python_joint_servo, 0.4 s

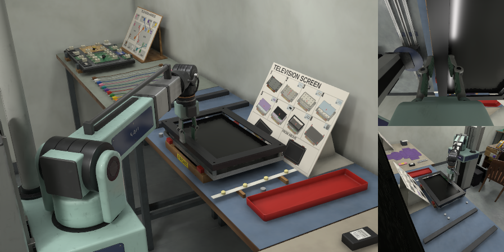R joints -43 91 85 85 1 -91 -47, 510 429 900, -1 0 -100, 100 0 -1, 32. Torso joints 631. Base. Camera -118 -1017 1632, 37 84 -40, 90 -43 -6
arm.servo_j([-0.746, 1.581, 0.085, 0.085, 0.009, -1.587, -0.823])
arm.gripper.move(0.032)
torso.move(0.631)
base.move(0.000, 0.000, 0.000)

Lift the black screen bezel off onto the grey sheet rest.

arm.servo_j([-0.826, 1.632, 0.111, 0.111, 0.002, -1.631, -0.742])
arm.gripper.move(0.000)
